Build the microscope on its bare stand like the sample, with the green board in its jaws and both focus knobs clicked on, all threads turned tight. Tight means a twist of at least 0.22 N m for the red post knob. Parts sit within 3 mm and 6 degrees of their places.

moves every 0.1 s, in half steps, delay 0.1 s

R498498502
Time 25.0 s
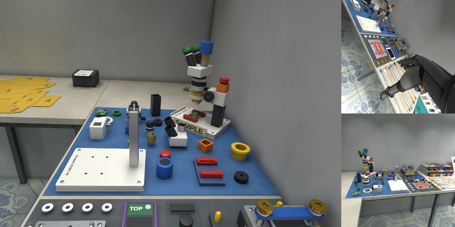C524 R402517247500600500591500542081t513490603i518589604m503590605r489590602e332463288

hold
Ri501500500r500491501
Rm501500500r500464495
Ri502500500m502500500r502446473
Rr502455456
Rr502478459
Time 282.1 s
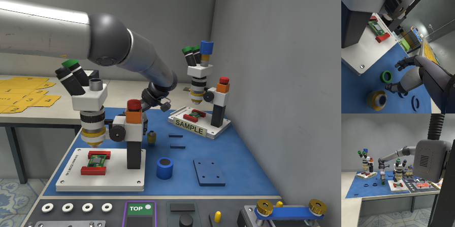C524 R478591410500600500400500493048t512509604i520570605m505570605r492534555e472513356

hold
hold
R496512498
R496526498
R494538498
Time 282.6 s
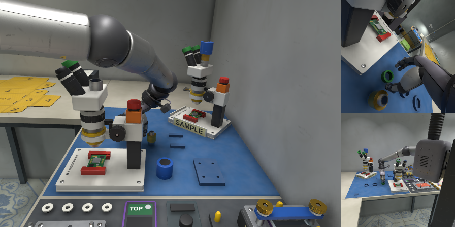C524 R478593409501600500400501493048t512509604i520570605m505570605r492534555e472515356

R496538498t500505500i500496500m500496500
R496532498t500513500i500488500m500488500
R498522498i500488500m500488500
R498512500t500505499i500498499m500498499
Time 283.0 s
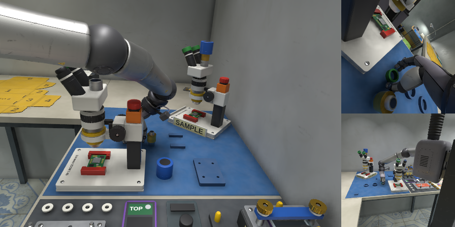C524 R478599409501600500400501493035t512516605i520563606m505563606r492534555e470519358

Rt501508498i499497499m500497498r500500498
Rt501513497i499496499m500496498
Ri499495499m500494499r500500497
R498500500500500500500i499494499
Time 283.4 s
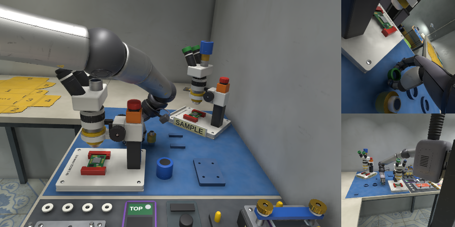C524 R478600409501600500400501493029t513519604i520561605m505561605r492534554e470519358

Rm500493499r500500498
Ri499494499r500500498
Rr500500498
R498490500
R498474500r500500498
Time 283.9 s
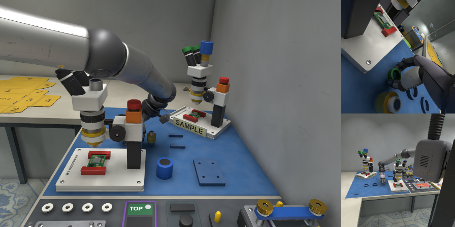C524 R477599409500600500400500493029t513519604i520560605m505561605r492534550e470519358

R496444500t500509498i500495499m500495498r500501498e521462477
R494414496500498498500t500507499i500496500m500496499
R490382493500496496500r500501498
R485356485500494494500r500501499
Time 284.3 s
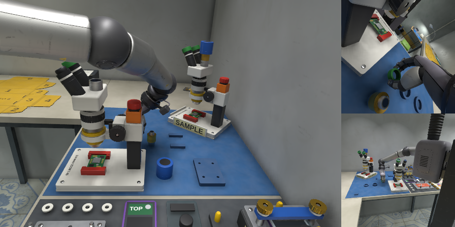C524 R477588409501600500400501492029t512519604i520560605m505561605r492535548e474511354

R477336477498490492500i499497499r500501499
R470328470497488490500t501510498i499496499r500501499
R464326464497486486500t501511498m500495499e505388438
R458328456497486484500t501512497i499495499m500494498
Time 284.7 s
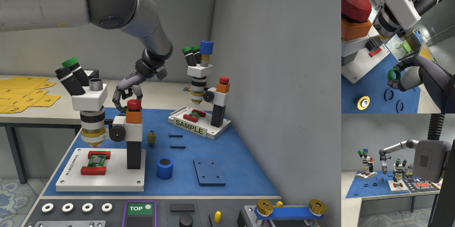C524 R474561405507600500401507486029t512519604i520560605m505561605r492536547e476491344

R451332451495482482500
R445336443495480480500t501513497i499493499m500493498
R438344435495478478500
R430352426495476474500
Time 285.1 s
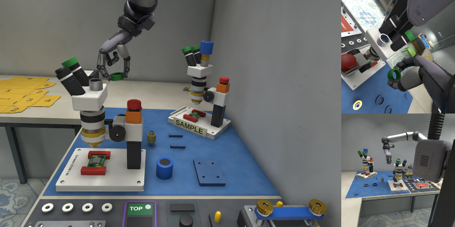C524 R466534396518598499405518476028t512519604i520560605m505561605r492536547e473474333

R421370414492472470500
R415392404492468468500e460434428
R413426401492468466500e464450432
R417466400492468466500
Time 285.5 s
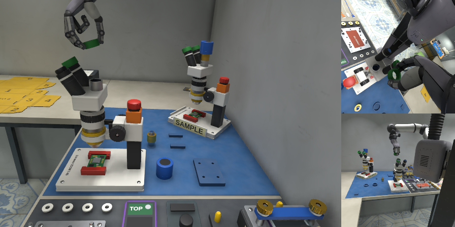C524 R453515381535594501415532460028t512519604i520560605m505560605r492536547e467462321

R429506410492472470500
R444538423493476476500
R461552444495482482500
R478550465
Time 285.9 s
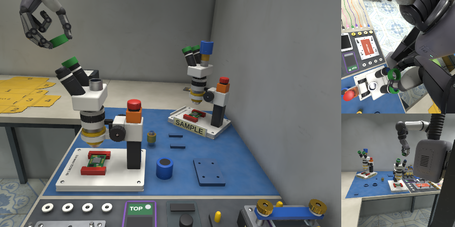C524 R444518368549587504427543447028t512519604i520560605m505560605r492536547e464459314

R491538482498494496500
R500526494t500509499i500496499m500495499
R502516498
hold
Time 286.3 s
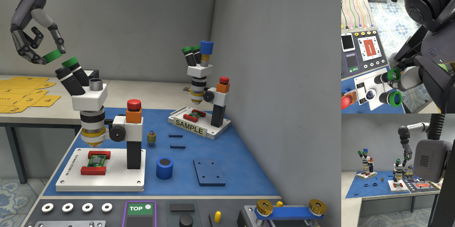C524 R443523365551586504430544444029t512519605i520560605m505561605r492536547e465460314

hold
hold
hold
Re510512501
Re524532505
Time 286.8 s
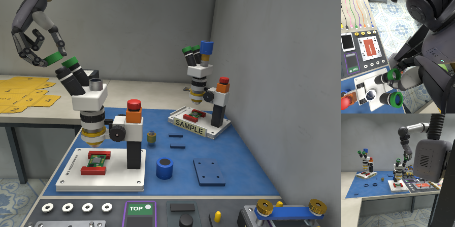C524 R443524365551586504430544444029t512519605i520560605m505561605r492536547e465460314

Re537550510
Re541560512
R498500502e541564514
Re537564516
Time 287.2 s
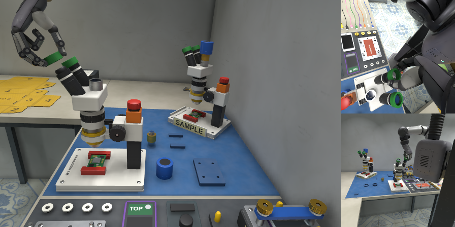C524 R443524365550586504430544444029t512519605i520560605m505561605r492536547e471469316

Re535564518
Re527556517
hold
hold
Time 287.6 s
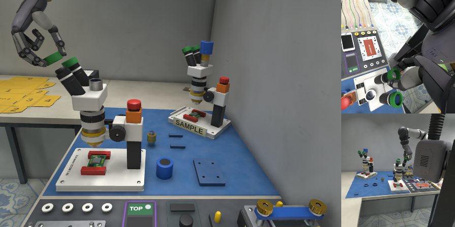C524 R443524365550586504429544444029t512519605i520560605m505561605r492536547e476478318

R498498502
hold
Rt502510498
hold
hold
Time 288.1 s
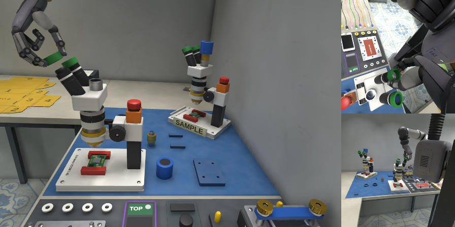C524 R443524366550586504429544444029t512519605i520560605m505561605r492536547e476479318

R500506502
R504512502500502498500
R506516502
R508516502
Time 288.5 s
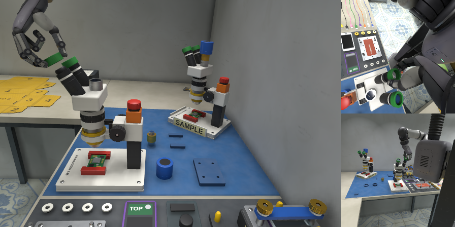C524 R444525366551586504429544445029t513519605i520560605m505561605r492536547e476479318

R506514502
R504512502
R502506502
hold
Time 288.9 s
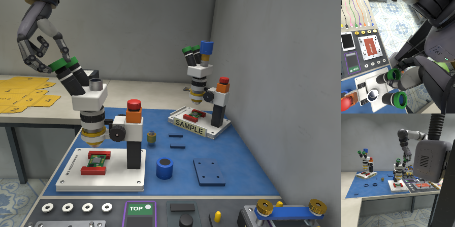C524 R445527366551586504429544445029t513519605i520560605m505561605r492536547e477481318

hold
R502506502
R506510502500500498500t500507499i500497500m500496499
R506510500t500502500i500499500m500499500
Rt500499500i500501500m500501500
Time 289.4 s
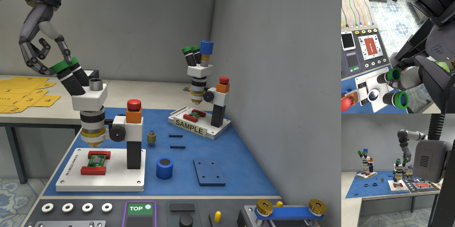C524 R446529366551586504429545445029t513519605i520560606m505561605r492536547e477481318

Rt500498500i500502500m500502500
Rt500497500i500504500m500504500
Rt500496500i500505500m500504500
Rt500495500m500504500r500499504
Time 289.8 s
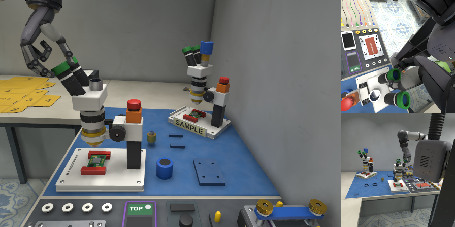C524 R446529366552585504430545445035t513516605i521563606m505564606r492536547e477481317

Rt500497500m500502500r500498505
Rr500498506
Rr500499505
R496496502t500497500i499503500m500503500r500500504
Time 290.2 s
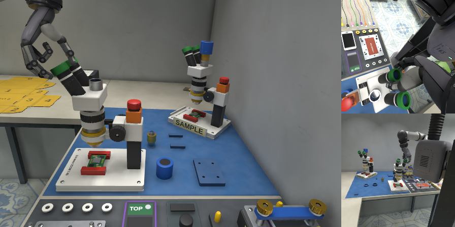C524 R446529366552585504430545445041t512513605i521566606m505566606r492534552e477481317

R490486501
R482470501t500499500i500501500m500501500
R482448501
R486432501i500499500e484458495
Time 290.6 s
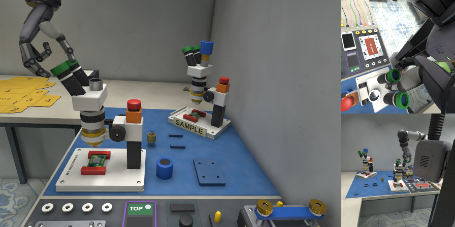C524 R445526365552585504430545445045t512511605i520568606m505569606r492534555e476479318

R492434500e481458491
R496446500e481460487
R498466500500500500500e485474491
hold
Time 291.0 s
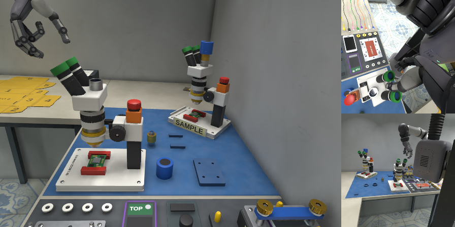C524 R444517365552585504430545445044t512511605i520568606m505568606r492534555e473473316

hold
R498498502
hold
hold
B500500503
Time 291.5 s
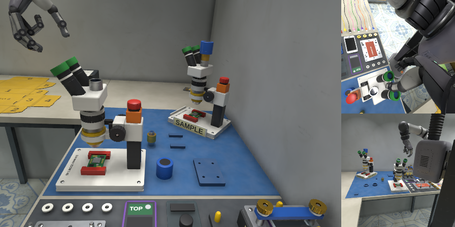C524 R444515365552586504430545445044t512511605i520568606m505568606r492534555e473472316

B500500512
B500500525
B500500539
B500500551
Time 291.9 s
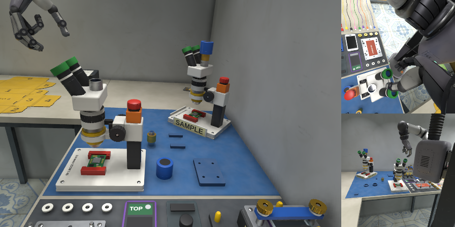C524 R442515370551585507433545441044t512511605i520568606m505568606r492534555e474472323

B500500562
B500500570
B501499575
B501499578
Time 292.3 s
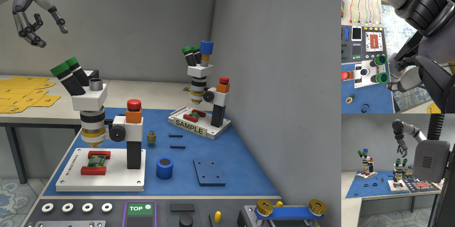C524 R435515383549585517446545429044t512511605i520568606m505568606r492534555e476472343

B500499579
B500500577
B500500573
B501500566
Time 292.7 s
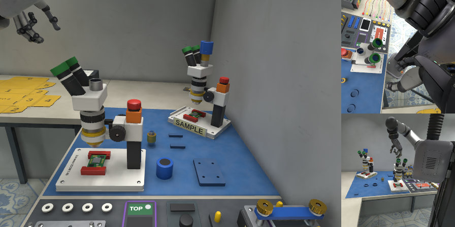C524 R425515396544585528463545419044t512511605i520568606m505568606r492534555e474472366

B500500557
B500500545
B500500533
B500500519
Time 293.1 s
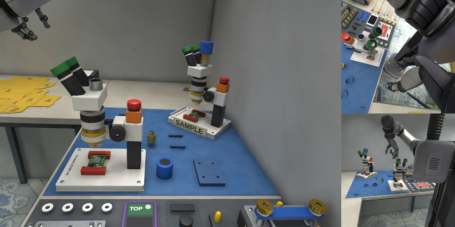C524 R417515403540585533475545414044t512511605i520568606m505568606r492534555e469472380

hold
hold
hold
hold
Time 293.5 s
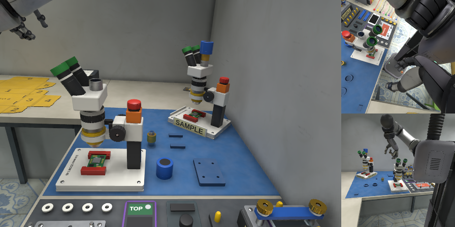C524 R416515403539585534476545414044t512511605i520568606m505568606r492534555e469472381

hold
R512506507498504500500e507500488
R533514518496510500500e515506479
R562534539490522503500e528520470
R587554557484536507500e532532470
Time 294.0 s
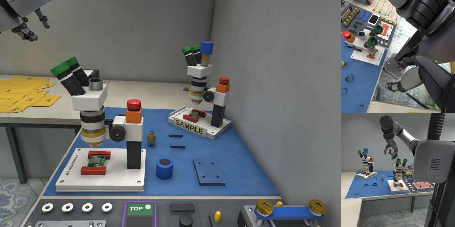C524 R419517405540586531473544414044t512511605i520568606m505568606r492534555e471473378

R610576570479548513500
R626592573477558517500
R636606565479564523500
R641614553483566525500
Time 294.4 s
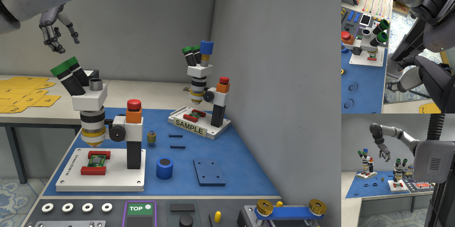C524 R437529415539592510448531421044t512511605i520568606m505568606r492534555e477483374

R644618536490568529500
R643620522496568530500
R644622504504568532500
R642624488510566530500
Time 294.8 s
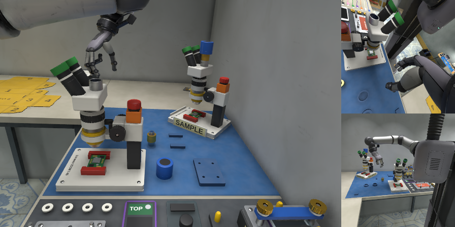C524 R460548421522597492418514445044t512511605i520568606m505568606r492534555e482494367

R639624473515564527500
R630622461517560521500
R612610454517550515500
R588594455515540509500
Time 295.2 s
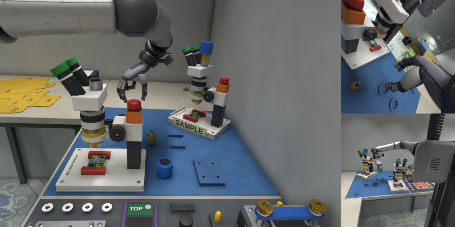C524 R482569416504600494402503479044t512511605i520568606m505568606r492534555e485502359

R558570465510524505500
R535548478
R515530489
R506520496
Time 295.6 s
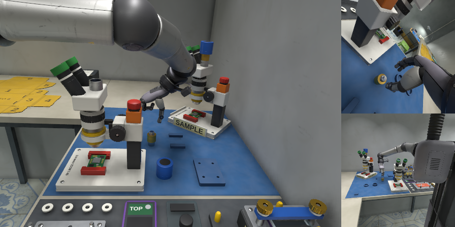C524 R492581411500600500400500492044t512511605i520568606m505568606r492534555e485506357

hold
hold
hold
hold
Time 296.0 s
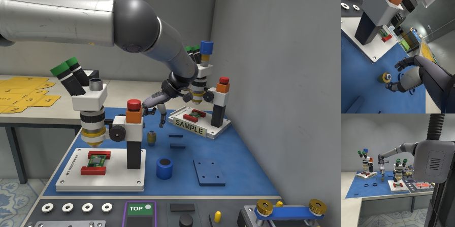C524 R493583410500600500400500492044t512511605i520568606m505568606r492534555e485506358

R498516498
R500532498502502500500
R500548498
R500550500t500504500i500496500m500495500
R498542500t500511500i500488500m500487500
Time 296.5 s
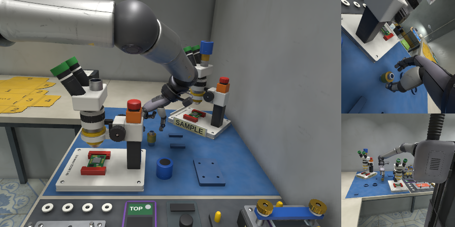C524 R493588410500600500400500493044t512511605i520568606m505568606r492534555e485508360

R500532498t500512500i500488500
Rt500504499i500498499m500498499
R500508498t501509498i500496499m500496498r500500499
Rt501514496i499494498m500493497r500500497
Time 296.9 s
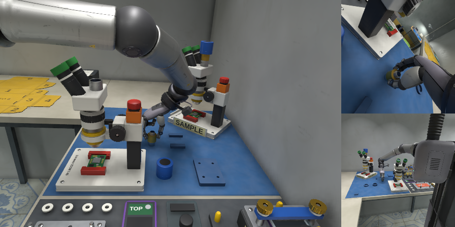C524 R493593410500600501400500493027t512519605i520559605m505559605r492534555e484509362

Rt501515496i499491498m500491497
hold
Rr500500498
Rr500500498
Rr500500498
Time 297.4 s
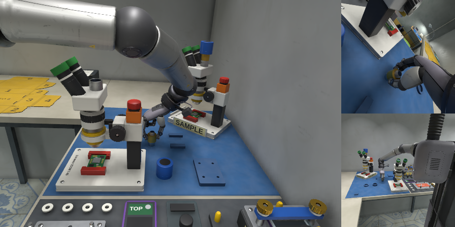C524 R493593410500600501400500493023t513522604i520558605m505558605r492534551e484509362

R498490500
R498474500r500500498
R498448500e504488472
R498418500e508482460
R498396500r500501498
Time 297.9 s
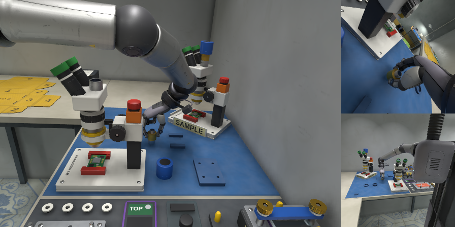C524 R493589410500600501400500493023t513522604i520558605m505558605r492534549e485508359

R498382500
R498382498
R498386498
R498404498m500492498r500501499
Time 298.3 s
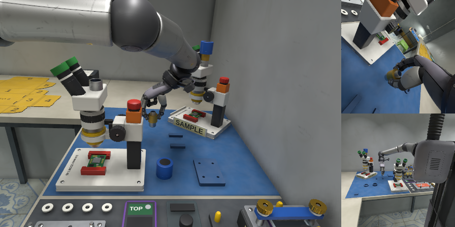C524 R493571410500600501400500493023t513522604i520558605m505558605r492535547e485504351

R498426500
R498452500
hold
hold
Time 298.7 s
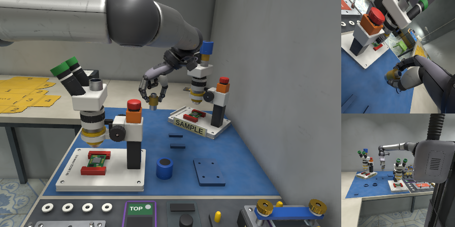C524 R493559410500600501400500493023t513522604i520558605m505558605r492536546e485503349

hold
hold
hold
B500500493
B500500482
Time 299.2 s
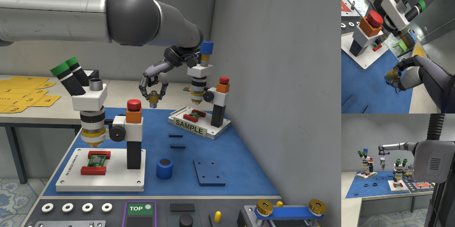C524 R493558410500600501400500493023t513521604i520558605m505558605r492536546e485503349

B500500468
B500500455
B500500443
B499501434
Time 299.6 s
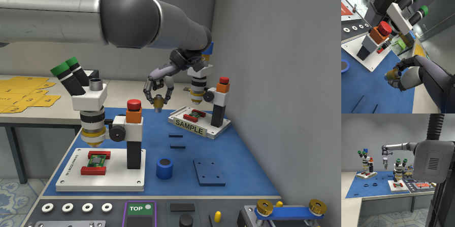C524 R500558398500600500400500504023t513521604i520558605m505558605r492536546e485503335

B499501428
B499500424
B500500421
B500500421
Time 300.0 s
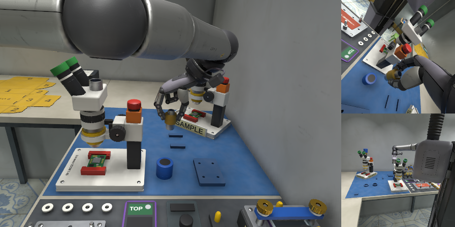C524 R508558369500600501403500524023t513521604i520558605m505558605r492536546e481503311

B500501425
B500500431
B500500438
B500500447
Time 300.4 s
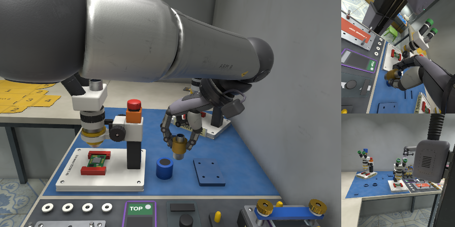C524 R511558340500600501410500544023t513521604i520557605m505558605r492536546e472503289

B499501459
B499500473
B500500487
hold
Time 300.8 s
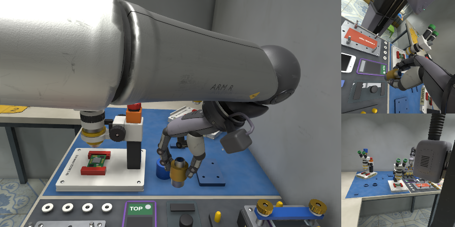C524 R509558325500600501416500554023t513521604i520557605m505557605r492536546e467503280

hold
hold
hold
hold
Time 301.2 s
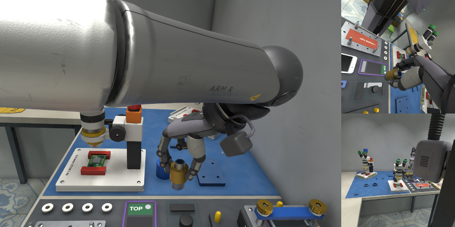C524 R510558325500600500416500554023t513521604i520557605m505557605r492536546e467503281

R490488509
R479474521
R458454542500498500500
R439438559500496500500
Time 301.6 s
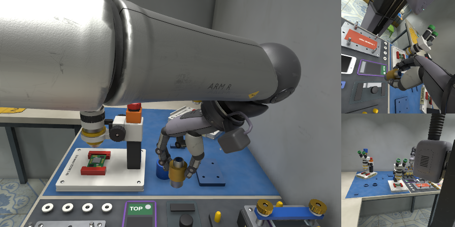C524 R508556327500600501416500554023t513521604i520557605m505557605r492536546e466502280

R420424578500494500500
R407416593500494500500
R399414602500494500500
R396414606500492500500
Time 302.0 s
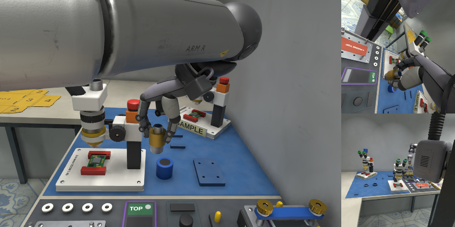C524 R496545340501600500414500551023t513521604i520557605m505557605r492536546e465501279

R392418606498492500500
R392420608498492500500
R392426606500492500500
R395434602500492502500
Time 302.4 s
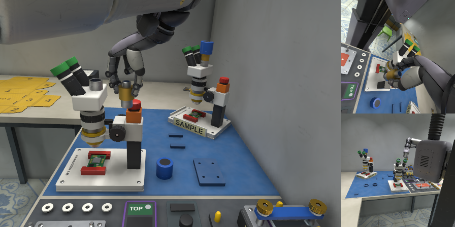C524 R479531357502600499412502547023t513521604i520557605m505557605r492536546e469494285

R409450589e523460557
R426468574500496502500
R447488553
R466500534
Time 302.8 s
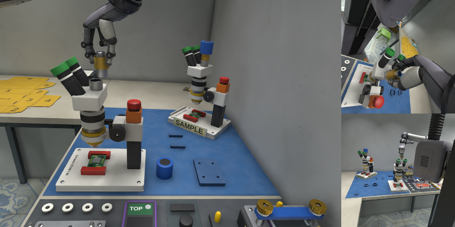C524 R465524371501600499410501545023t513521604i520557605m505557605r492536546e472488293

R479508519
R488510509
hold
hold
